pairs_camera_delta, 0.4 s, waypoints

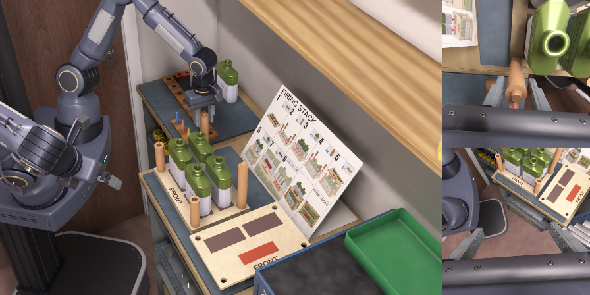R -286 65 1203, 20 28 94, 93 26 -27, 110. L -56 -88 1750, -1 75 66, -89 30 -35, 39. Base. Camera 1300, 1 -74 -67

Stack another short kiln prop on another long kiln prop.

R: position x=+0 y=+0 z=+0 rotation rx=+0.0 ry=+0.1 rz=+0.1 | L: position x=+0 y=-17 z=-15 grip=+1
